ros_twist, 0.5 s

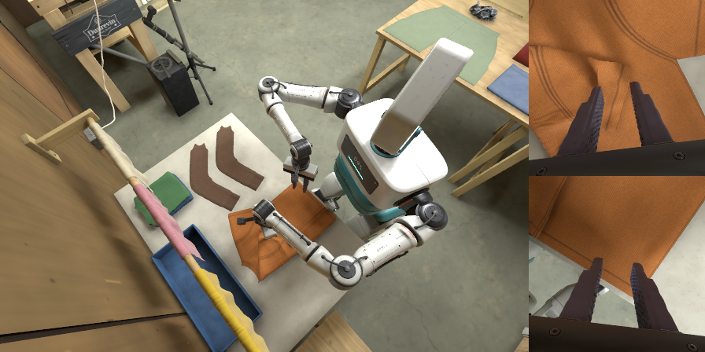R 294 -91 64, 1 17 -99, 67 -73 -12, 36. L 497 22 45, 0 0 -100, -5 -100 0, 35. Base. Camera 566 283 1152, -12 -40 -91, -93 37 -4

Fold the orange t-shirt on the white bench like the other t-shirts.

right_twist: {linear: {x: 0.003, y: -0.038, z: 0.000}, angular: {x: -0.17, y: 0.11, z: -0.46}}
right_gripper: {position: 0.033}
left_twist: {linear: {x: 0.000, y: 0.004, z: -0.006}, angular: {x: 0.01, y: 0.01, z: -0.56}}
left_gripper: {position: 0.035}
cmd_vel: {linear: {x: 0.000, y: 0.000}, angular: {z: 0.000}}
